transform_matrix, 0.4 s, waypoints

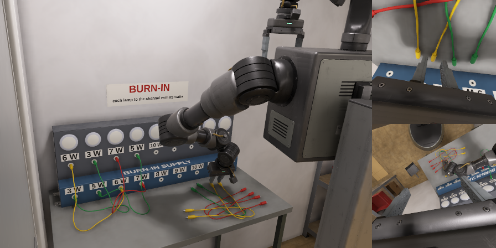R 313 48 634, 0 0 -100, 0 100 0, 110. L 510 168 50, 50 4 -87, -6 100 1, 28. Base. Camera -603 600 712, 92 -23 -32, -23 -97 5
right matrix: -1.000 -0.001 0.000 0.313 -0.001 1.000 0.000 0.048 0.000 0.000 -1.000 0.634; gripper: 0.110
left matrix: -0.866 -0.061 0.497 0.510 -0.050 0.998 0.036 0.168 -0.498 0.006 -0.867 0.050; gripper: 0.028
base: 0.000 0.000 0.000

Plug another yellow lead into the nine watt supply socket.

left matrix: -0.866 -0.061 0.497 0.538 -0.050 0.998 0.036 0.170 -0.498 0.007 -0.867 0.015
